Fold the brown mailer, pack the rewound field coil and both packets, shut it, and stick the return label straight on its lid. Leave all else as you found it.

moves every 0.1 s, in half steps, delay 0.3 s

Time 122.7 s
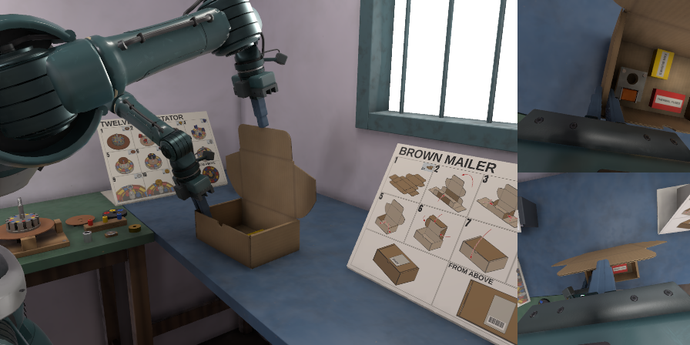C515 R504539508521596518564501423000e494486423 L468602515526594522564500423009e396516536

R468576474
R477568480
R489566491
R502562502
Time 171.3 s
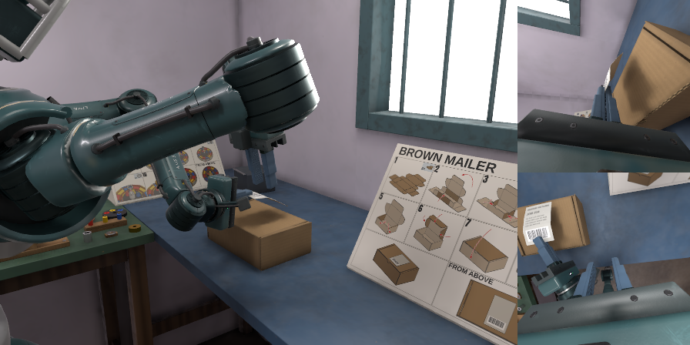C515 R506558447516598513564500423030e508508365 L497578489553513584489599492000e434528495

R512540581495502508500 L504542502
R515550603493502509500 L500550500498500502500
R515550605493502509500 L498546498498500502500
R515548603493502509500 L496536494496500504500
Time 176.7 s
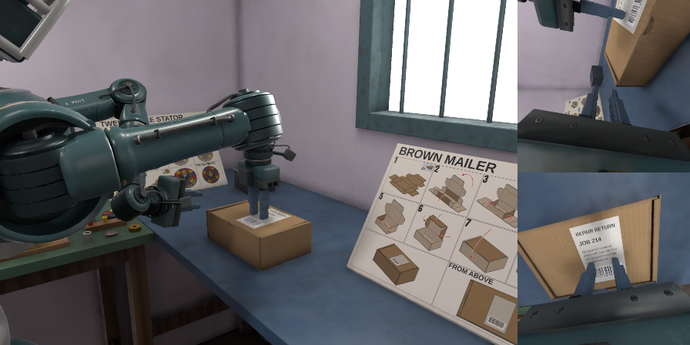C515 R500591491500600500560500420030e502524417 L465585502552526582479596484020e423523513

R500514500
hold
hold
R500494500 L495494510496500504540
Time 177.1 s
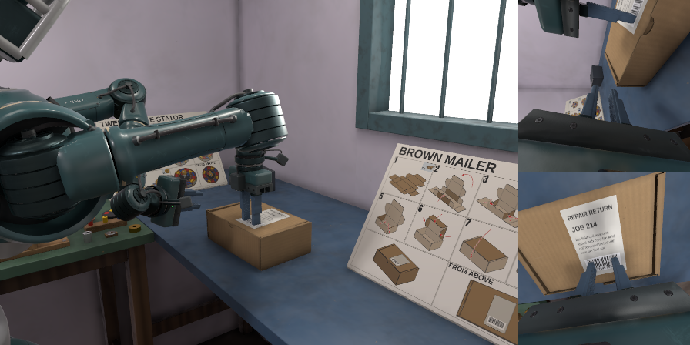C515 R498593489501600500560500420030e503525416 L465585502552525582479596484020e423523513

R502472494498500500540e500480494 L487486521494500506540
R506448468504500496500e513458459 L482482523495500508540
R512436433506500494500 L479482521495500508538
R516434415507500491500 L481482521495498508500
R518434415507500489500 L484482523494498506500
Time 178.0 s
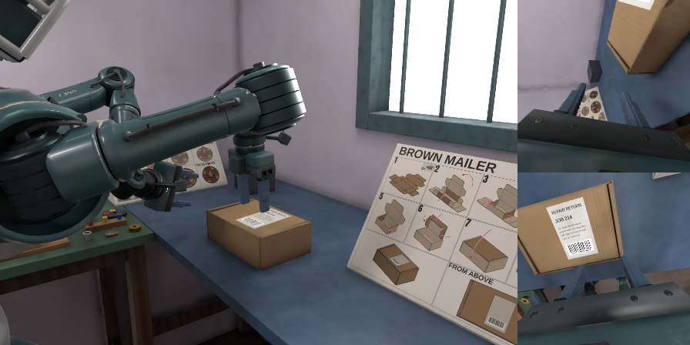C515 R502576471508599506560500420070e509512391 L459579509549535580470593477069e411513522

hold
hold
hold
hold
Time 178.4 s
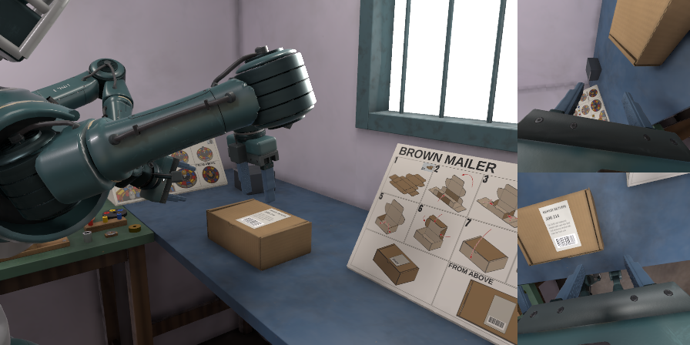C515 R503569462511599509561500420070e509510383 L457577512548538579468591475069e408511524

R500500500
L498500500
hold
hold
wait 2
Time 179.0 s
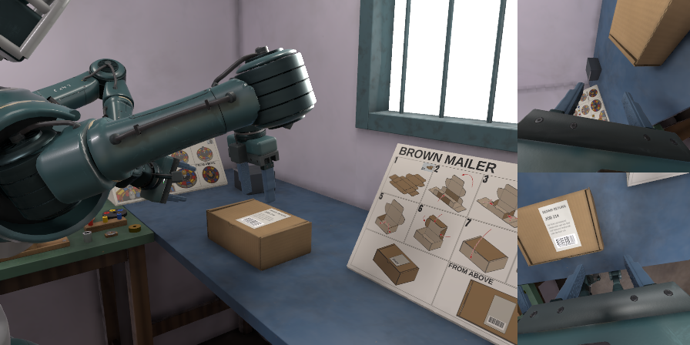C515 R503569462511599508561500420070e509510383 L457577512548538579468591475069e409511524

hold
hold
hold
hold
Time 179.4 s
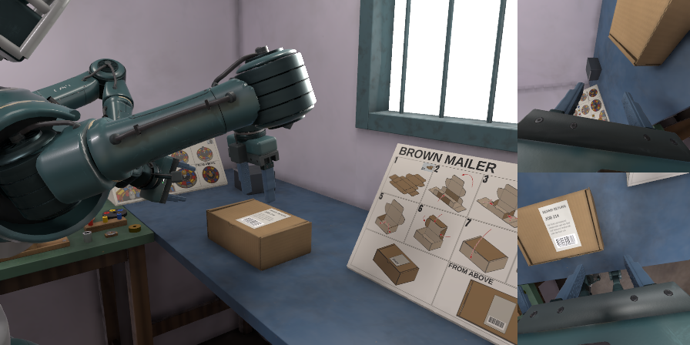C515 R503569462511599508561500420070e509510383 L457577512548538579468591475069e408511524

hold
hold
hold
hold
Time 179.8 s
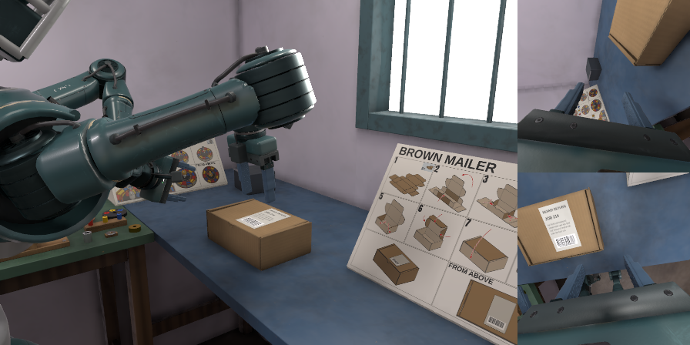C515 R503569462511599508561500420070e509510383 L457577512548538579468591475069e408511524

done
